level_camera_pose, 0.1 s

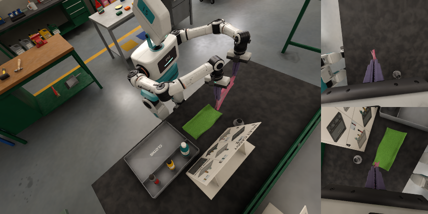R 187 826 620, 8 99 -10, -79 13 60, 2. L 337 836 813, -3 100 -5, 79 -1 -61, 2. Base. Camera 1044, -17 80 58, 98 21 0
R547707405508599490421513560002 L584709453497600495579499439002 B500500500

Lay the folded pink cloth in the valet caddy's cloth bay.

R542706395510598485417517553000 L576708447497600493584499445000
